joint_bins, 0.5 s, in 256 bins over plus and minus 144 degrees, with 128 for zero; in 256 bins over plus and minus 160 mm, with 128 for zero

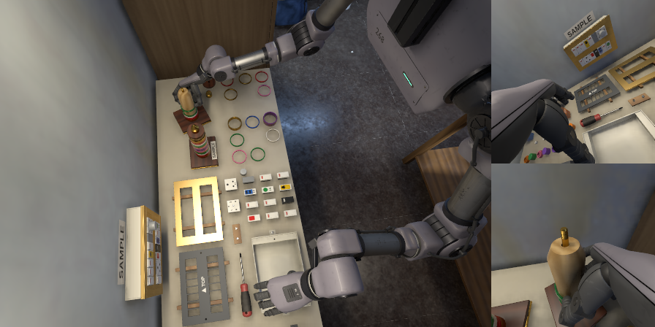R joints 5 15 74 26 -36 40, 539 -358 103, 28 51 -81, 80 -59 -9, 32, tips 16 15 113, 24 78 114, 5 45 63, -12 43 56, -28 40 51. L joints -9 25 121 18 -73 13, 433 359 258, 0 0 -100, -100 0 0, 96, tips 15 12 123, 26 -105 124, 5 -106 125, -16 -106 122, -40 -102 103. Torso joints 720. Base. Camera 505 304 1062, -11 -34 -93, -95 30 0

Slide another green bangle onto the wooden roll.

129 127 123 130 131 125 44 128 128 128 128 128 128 128 128 128 128 128 128 128 128 128 128 128 128 128 128 128 255 128 128 128 128 128 128 128 128 128 128 128 128 128 128 128 128 128 128 128
